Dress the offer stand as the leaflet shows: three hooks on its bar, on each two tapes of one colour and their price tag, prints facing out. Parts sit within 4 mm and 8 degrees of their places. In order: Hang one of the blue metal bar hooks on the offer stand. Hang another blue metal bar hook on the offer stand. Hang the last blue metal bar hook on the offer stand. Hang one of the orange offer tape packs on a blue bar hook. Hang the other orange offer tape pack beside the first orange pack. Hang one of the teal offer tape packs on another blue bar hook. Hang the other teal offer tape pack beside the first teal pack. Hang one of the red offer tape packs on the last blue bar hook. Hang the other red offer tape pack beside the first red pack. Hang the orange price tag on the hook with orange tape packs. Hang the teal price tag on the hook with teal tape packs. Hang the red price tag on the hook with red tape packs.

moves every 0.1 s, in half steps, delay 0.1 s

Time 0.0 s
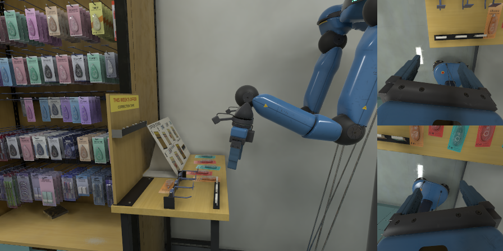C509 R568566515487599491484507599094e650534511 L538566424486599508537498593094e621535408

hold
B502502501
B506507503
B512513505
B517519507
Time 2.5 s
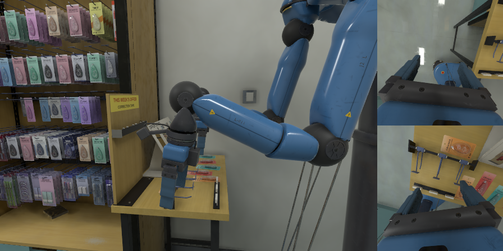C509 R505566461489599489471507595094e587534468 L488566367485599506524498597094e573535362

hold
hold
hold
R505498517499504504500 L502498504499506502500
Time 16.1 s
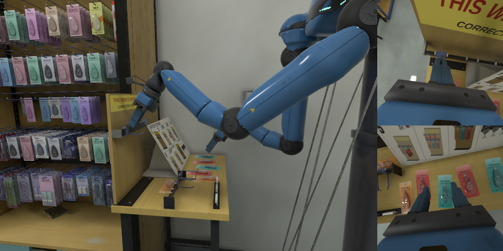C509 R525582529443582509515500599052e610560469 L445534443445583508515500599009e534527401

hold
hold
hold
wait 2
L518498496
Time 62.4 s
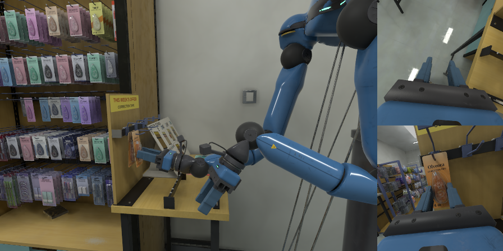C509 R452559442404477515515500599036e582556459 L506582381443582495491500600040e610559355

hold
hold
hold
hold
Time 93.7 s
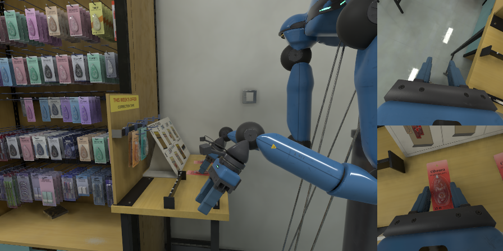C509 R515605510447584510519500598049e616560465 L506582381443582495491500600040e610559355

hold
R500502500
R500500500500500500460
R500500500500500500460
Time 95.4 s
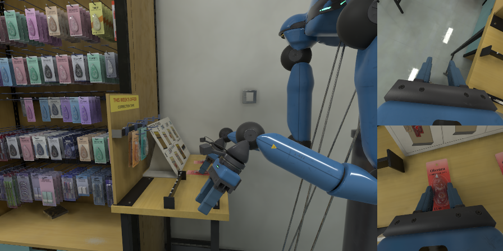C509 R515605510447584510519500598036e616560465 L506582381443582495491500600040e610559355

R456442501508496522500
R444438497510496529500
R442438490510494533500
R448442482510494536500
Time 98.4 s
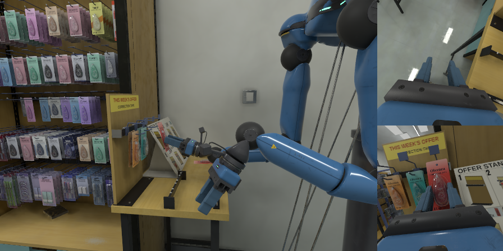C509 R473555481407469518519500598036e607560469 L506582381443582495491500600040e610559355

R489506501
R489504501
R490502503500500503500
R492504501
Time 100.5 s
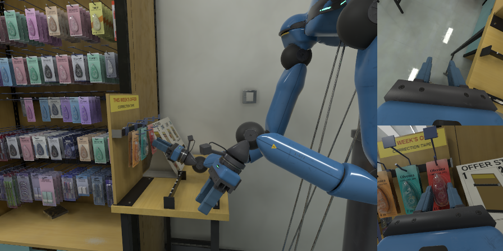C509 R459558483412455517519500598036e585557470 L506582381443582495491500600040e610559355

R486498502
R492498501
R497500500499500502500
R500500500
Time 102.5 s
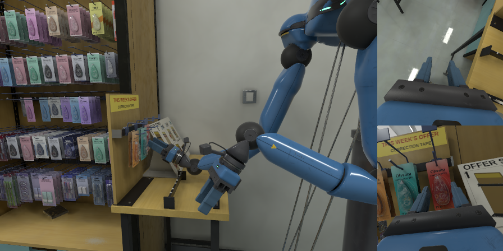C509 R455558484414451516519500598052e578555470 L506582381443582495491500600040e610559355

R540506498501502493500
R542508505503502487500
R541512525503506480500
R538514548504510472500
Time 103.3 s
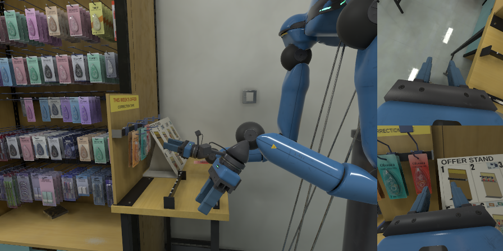C509 R472564498405480524527489596052e603560470 L506582381443582495491500600040e610559355

R539520567502510466500
R539522567500510467500
R541524568499508466500
R541524571499506466500
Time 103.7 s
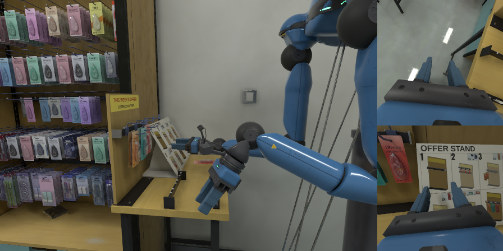C509 R481569512405504531529480594052e611560468 L506582381443582495491500600040e610559355

R542524569499504466500
R545524569497504465500
R546526567494504465500
R549526567493502467500
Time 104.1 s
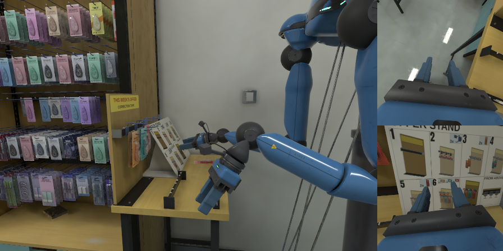C509 R491574527410530533526475593052e612560467 L506582381443582495491500600040e610559355

R553528565492500465500
R553530565490500464500
R554532563489498466500
R558534562486496469500
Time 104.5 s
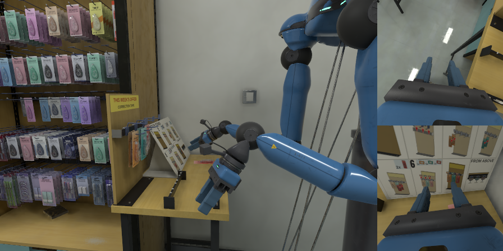C509 R502580541421554529519476595052e608560470 L506582381443582495491500600040e610559355

R562534554484496469500
R564536548481496470500
R565538541480494471500
R563536530479494475500
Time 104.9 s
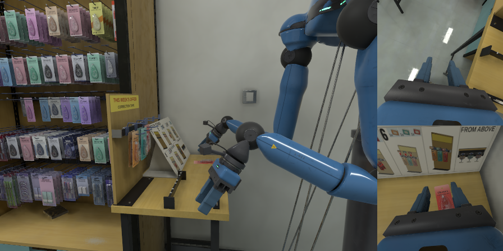C509 R517588553434573518511486598052e602560478 L506582381443582495491500600040e610559355

R553530517481494479500
R539524505484496485500
R523516500489496491500
R511508499
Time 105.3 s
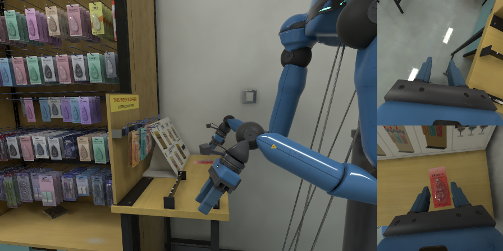C509 R527595556444583504505498600052e600558485 L506582381443582495491500600040e610559355

R506504499500500497500
R504502498500500497500
R501500498
hold
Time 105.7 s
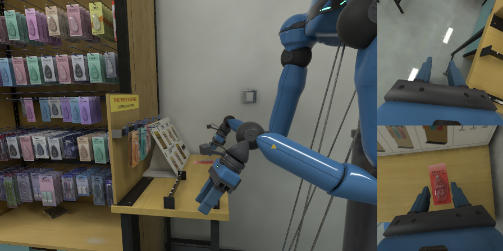C509 R528595556446584503504499600052e600558486 L506582381443582495491500600040e610559355

hold
hold
hold
hold
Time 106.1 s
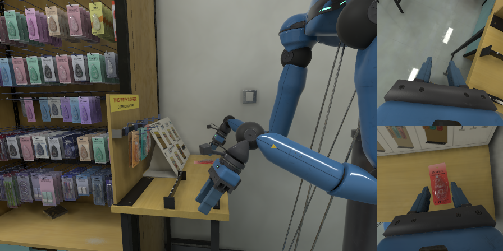C509 R528596556446584503504499600052e600558486 L506582381443582495491500600040e610559355

R494514498
R488530496498500499497
R488538496
R491538498
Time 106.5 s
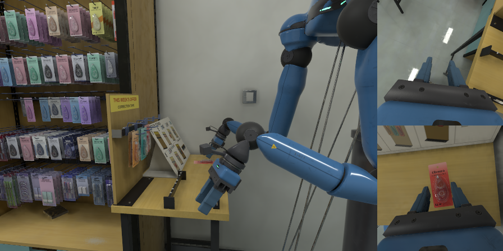C509 R527600555446584502504500600052e600558486 L506582381443582495491500600040e610559355

R496530499
R498518499500500500496
R500508500
R500504500
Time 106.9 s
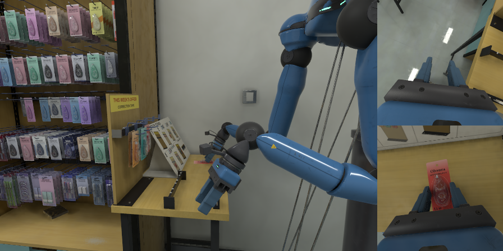C509 R526606555446584502504500600048e599558486 L506582381443582495491500600040e610559355

hold
hold
R500500500500500500460
R502500501500500500460
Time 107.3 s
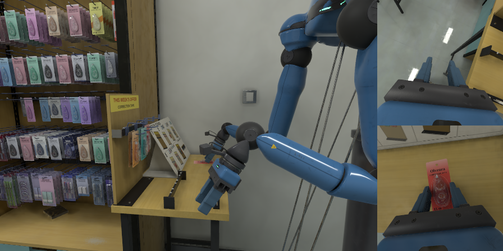C509 R526606555446584502504500600048e599558486 L506582381443582495491500600040e610559355

R502498501500500500463
R500498500
hold
hold
hold
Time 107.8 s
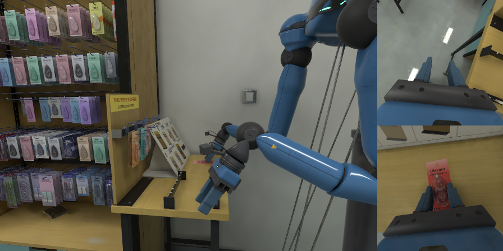C509 R526606555446584502504500600036e599558486 L506582381443582495491500600040e610559355

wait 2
R500484500
R497466500502502501500
R480454499508502509500
R458446495516502515500
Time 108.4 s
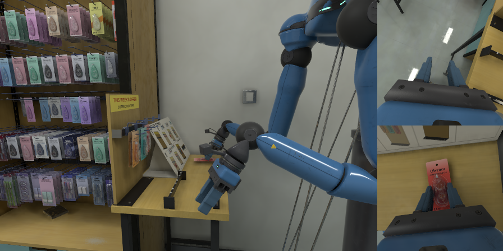C509 R525601555445583504505499600036e599558486 L506582381443582495491500600040e610559355

R446442485521502522500
R440440473523502526500
R442444457520504529500
R448446446519502530500
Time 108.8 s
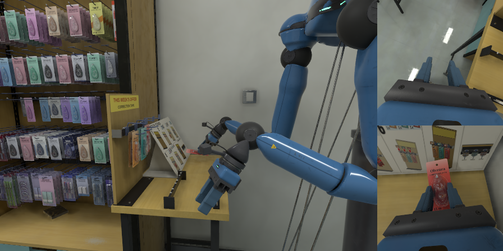C509 R513588551432572517508484598036e601559480 L506582381443582495491500600040e610559355

R453448437517502534500
R455450431514502534500
R457454425511502534500
R460456422507500536500
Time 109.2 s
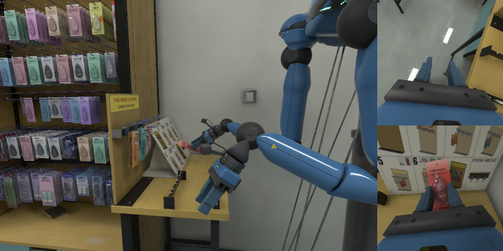C509 R502577537418551527516475596036e608560470 L506582381443582495491500600040e610559355

R462458422504498537500
R465460419503496535500
R466464417500496536500
R468466418500494536500
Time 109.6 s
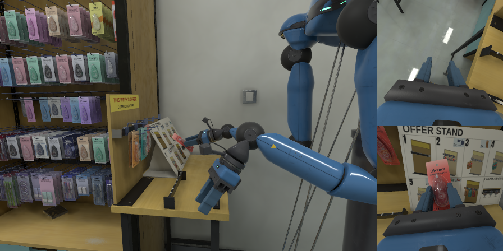C509 R493568519407526527521477595036e617560464 L506582381443582495491500600040e610559355

R469466417497494536500
R467466416496492535500
R467470416494490533500
R466470417494492533500
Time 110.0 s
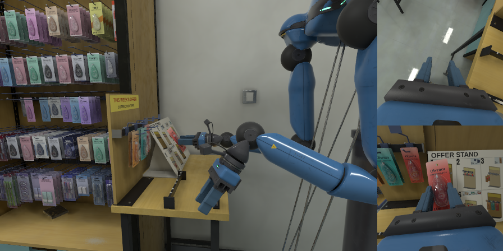C509 R487562503403504523522484596036e620560465 L506582381443582495491500600040e610559355

R462472419492492532500
R461474423492492532500
R462480442493494528500
R467486464494496521500
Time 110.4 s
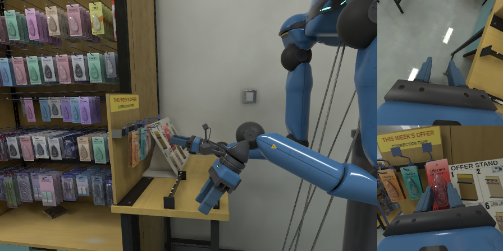C509 R478556484404478518519495598036e615560468 L506582381443582495491500600040e610559355

R478492483496498512500
R488496496498500506500
R494498501
R497500500499500502500
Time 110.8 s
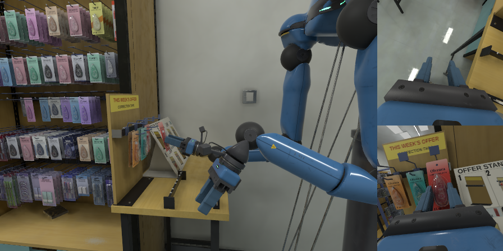C509 R473554481406470518519500598036e608560469 L506582381443582495491500600040e610559355

hold
hold
hold
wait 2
R496502502502502501500
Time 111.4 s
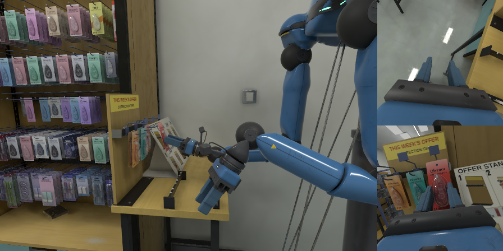C509 R473554481406470518519500598036e607560469 L506582381443582495491500600040e610559355

R492506501
R489506501502500501500
R489506501
R489502501
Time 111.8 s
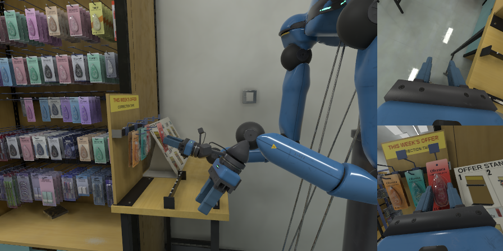C509 R472555481407469518519499598036e605560469 L506582381443582495491500600040e610559355

R490502503
R492502501500500503500
R492502501
R494502501
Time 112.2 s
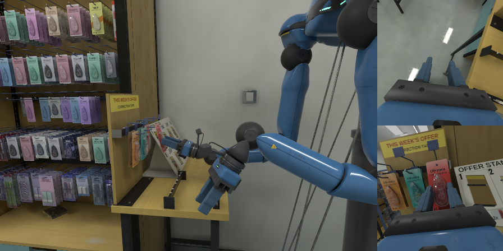C509 R469556482407468518519499598036e602560469 L506582381443582495491500600040e610559355

R497500500
hold
hold
R493502502500500503500
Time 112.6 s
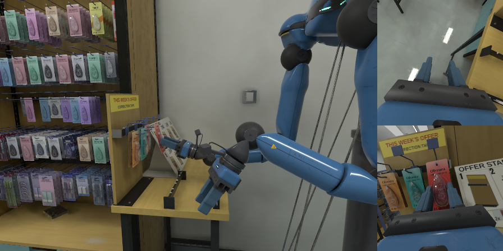C509 R468556482407468518519499598036e601560469 L506582381443582495491500600040e610559355

R486504502501500506500
R483504502502500507500
R482504504502500507500
R482504504501500508500
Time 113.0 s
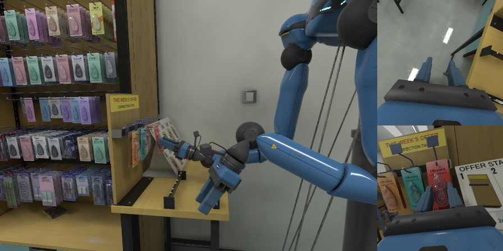C509 R466557482408464518519499598036e597560469 L506582381443582495491500600040e610559355

R482500504501500508500
R479500504501500511500
R479502504503500512500
R483502502503500510500
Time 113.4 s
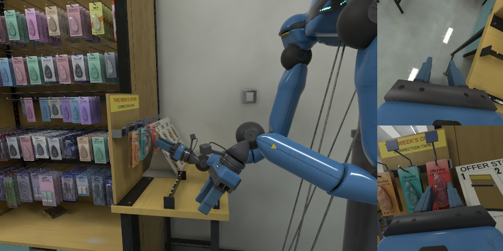C509 R462558483411457517519500598036e590558469 L506582381443582495491500600040e610559355

R489500501501500506500
R494500501500500503500
hold
hold
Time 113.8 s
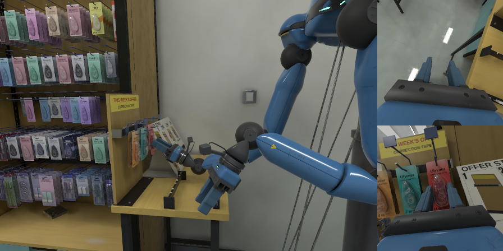C509 R459558483414452517519499598036e584557470 L506582381443582495491500600040e610559355

hold
hold
R500500500502500501516
hold
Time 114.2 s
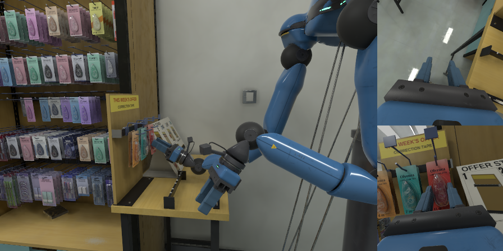C509 R459558483414452517519499598036e584557470 L506582381443582495491500600040e610559355

hold
hold
hold
R500498500
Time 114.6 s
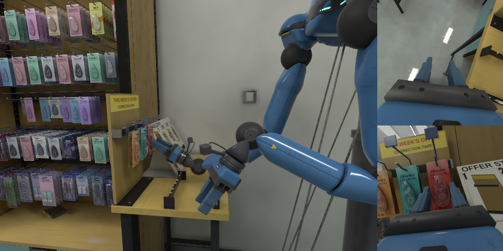C509 R459558483414452516519499598052e583557470 L506582381443582495491500600040e610559355

hold
hold
hold
hold
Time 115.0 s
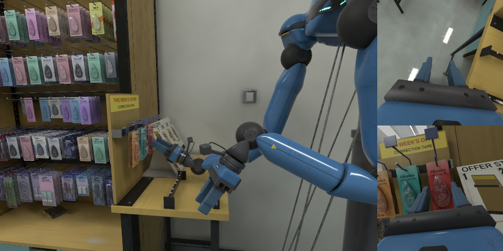C509 R459558483414452516519499598052e583557470 L506582381443582495491500600040e610559355

R517502498
R534506496498500499500
R542508498498500493500
R543508501500498484500
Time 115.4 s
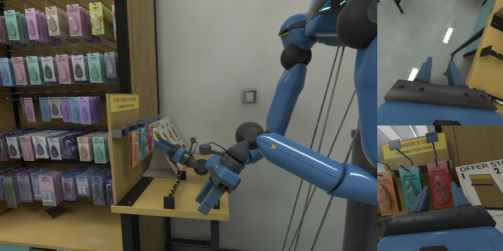C509 R463559483413453517519499598052e588558470 L506582381443582495491500600040e610559355

R540510514500498474500
R537512527498500468500 L500500503
R536514531497502465500 L500500516
R535514533499502463500 L500500533500502500505
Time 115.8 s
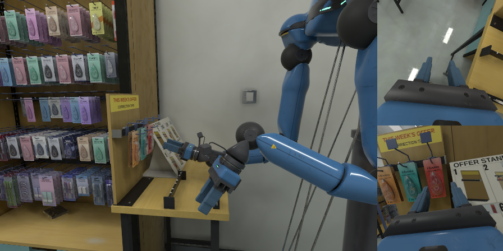C509 R472561487405472517518497598052e604560469 L506582381443582495491500600040e609559355

R534514534499502463500 L499502556500508500500
R534514534496502463500 L499504578500510500509
R534516534496502463500 L499506591500510500500
R534516534496502463500 L499506598500512500513
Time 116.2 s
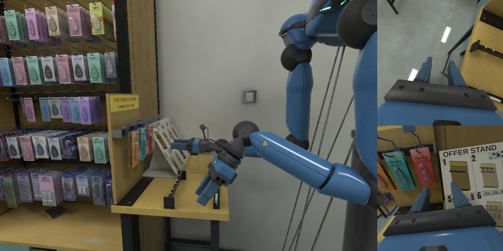C509 R480564494402500519519494598052e615560467 L506582395443582498497500600046e604560355

R535516533496502463500 L500506600500514500500
R537518534496504463500 L499504598500514500503
R535518533494504462500 L500504600500512500500
R536518531494502462500 L500506600503512500503
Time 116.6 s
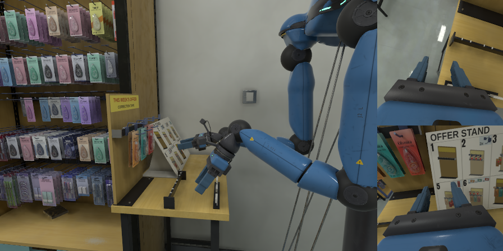C509 R487568500405525520518492598052e619560466 L506584415443582502505501600056e594560361

R538516533493502464500 L498516596503512500500
R541518532490502464500 L498528583500510500500
R542520531490502464500 L500538551500508500500
R543520529491502463500 L501542518
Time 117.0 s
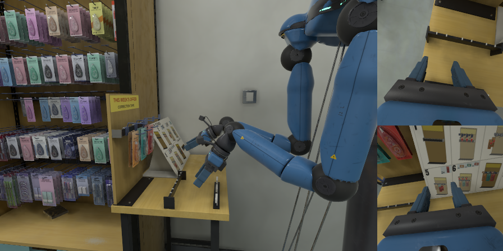C509 R497572508418554518518494598052e617560466 L506588437443582507514501599059e587560370

R544520525490502464500 L502532501
R544522519489500466500 L501518498
R536518513491500470500 L500508500
R528516507491498475500 L500504500
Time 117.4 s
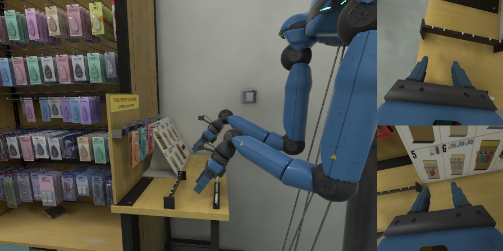C509 R507577513435574513517497599052e611560468 L506594438443582508515500599059e587560370

R518512504492498484500
R510506500497500490500
R504502498499500494500
hold
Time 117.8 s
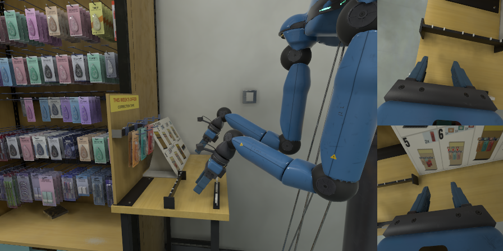C509 R510579514443582510516499599052e608560470 L506595438443582508515500599059e587560370

hold
L500500500
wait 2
B498498500
B492492500
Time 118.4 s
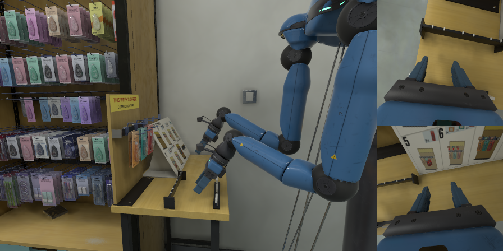C509 R510579514444582509516500599052e607560470 L506595438443582508515500599059e587560370

B483484501
B476477501
B473473501
B473473500
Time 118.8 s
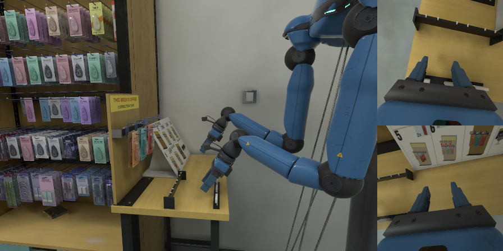C509 R519579519444582510516499599052e615560475 L515595444443582508515500599059e595560375

B476477500
B483484501
B492492501
hold
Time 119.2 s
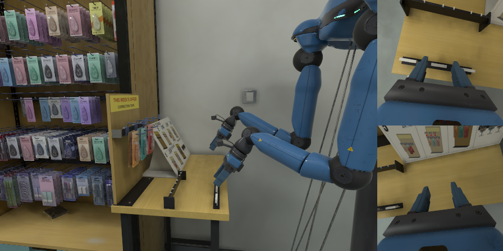C509 R530579528443582509515500599052e626560484 L526594452443582508515501599059e606560383

hold
hold
hold
hold
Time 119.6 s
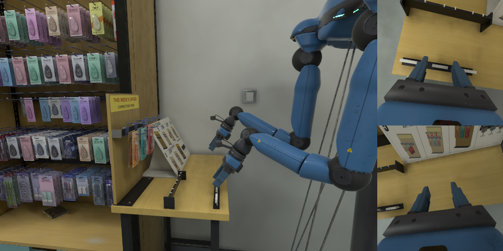C509 R529579527444582509515499599052e627560484 L525595451443582508515500599059e607560384

hold
hold
hold
hold
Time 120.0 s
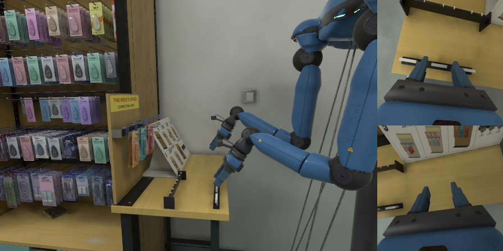C509 R530579527443582509515500599052e627560484 L526595451443582508515500599059e607560384

hold
hold
hold
hold
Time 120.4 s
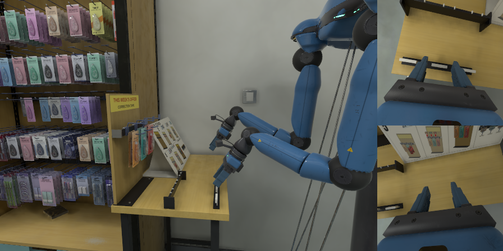C509 R530579527443582509515500599052e627560484 L526595451443582508515500599059e607560384

L497514500
L496528502501500498497
L498532503
L499532502500502500500
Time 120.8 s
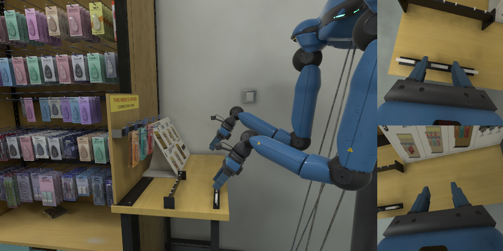C509 R530579527444582509515499599052e627560484 L525599452444582508514500599059e607560384

L500524500
L500514500500500500496
L500508500
L500504500
